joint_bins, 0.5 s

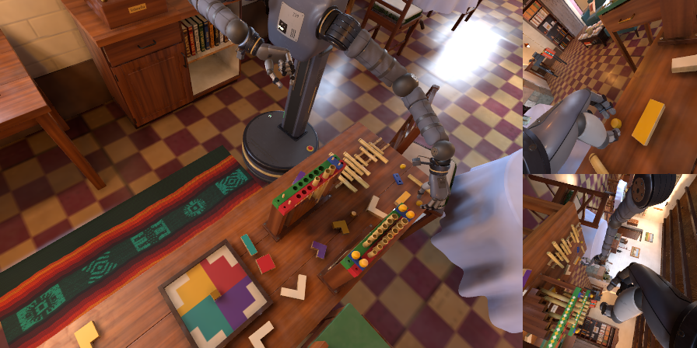R joints 99 5 -88 85 -31 37 53, 427 262 1123, 31 84 -44, -93 35 2, 14, tips 15 27 124, 15 67 125, 6 43 74, -10 40 66, -21 39 60. L joints 134 125 -121 61 66 -48 -1, 174 850 789, 0 0 -100, -56 -83 0, 27, tips 15 -26 124, 24 -68 125, 6 -68 125, -10 -40 66, -22 -39 60. Torso joints 650. Base. Camera 1035 707 1730, -42 -34 -84, -72 69 8

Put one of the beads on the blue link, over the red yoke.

128 128 128 128 128 128 128 37 128 128 128 128 128 128 128 128 128 128 128 128 128 128 128 133 128 121 123 129 133 126 34 128 123 128 128 133 128 128 133 128 128 128 128 128 128 128 128 128 128 128
